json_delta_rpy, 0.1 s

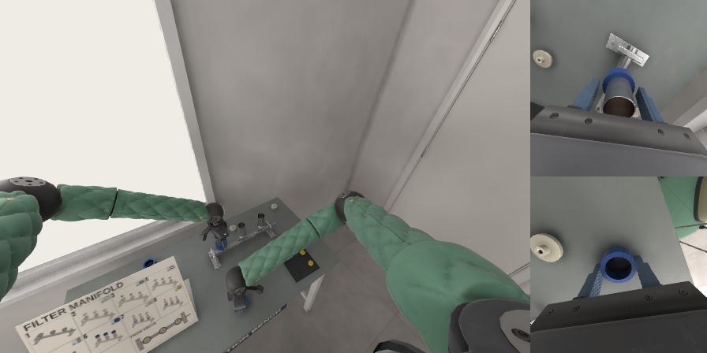R 468 -4 818, 0 0 -100, -100 8 0, 54. L 722 50 923, 0 0 -100, 86 52 0, 65. Base. Camera 152 -23 1710, 78 -22 -59, -27 -96 0

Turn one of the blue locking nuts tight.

{"right": {"grip": 0.40}, "left": {"position": {"x": 0.2, "y": 0.0, "z": 2.8}, "rotation": {"roll": 0.0, "pitch": 0.0, "yaw": 0.3}, "grip": 0.34}}
